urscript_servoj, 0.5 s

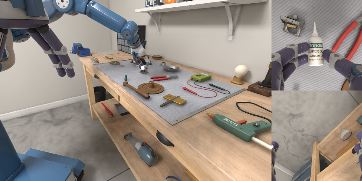R joints 136 0 56 0 -79 -90, 661 -225 213, 0 0 -100, 0 100 0, 126, tips 0 -75 146, 12 74 147, -12 74 147. L joints 119 10 55 -38 -48 163, 742 415 75, 26 44 -86, 87 -50 1, 20, tips 0 18 145, 12 -19 146, -12 -20 146. Torso joints 718. Camera 878 -405 305, -20 88 -43, 97 23 0
servoj([2.3657, -0.0001, 0.9732, 0.0000, -1.3706, -1.5709]) # right
rq_move(0) # right
set_thumb([0.000, -0.075, 0.146]) # right
set_index([0.012, 0.074, 0.147]) # right
set_middle([-0.012, 0.074, 0.147]) # right
servoj([2.0698, 0.1667, 0.9530, -0.6606, -0.8436, 2.8480]) # left
rq_move(214) # left
set_thumb([0.000, 0.018, 0.145]) # left
set_index([0.012, -0.019, 0.146]) # left
set_middle([-0.012, -0.020, 0.146]) # left
set_torso([0.718])

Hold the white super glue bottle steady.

servoj([2.3672, 0.0003, 0.9760, 0.0002, -1.3691, -1.5712]) # right
servoj([2.0986, 0.1652, 0.9981, -0.6678, -0.8349, 2.8435]) # left
rq_move(244) # left
set_thumb([0.000, 0.006, 0.140]) # left
set_index([0.012, -0.010, 0.144]) # left
set_middle([-0.012, -0.011, 0.144]) # left
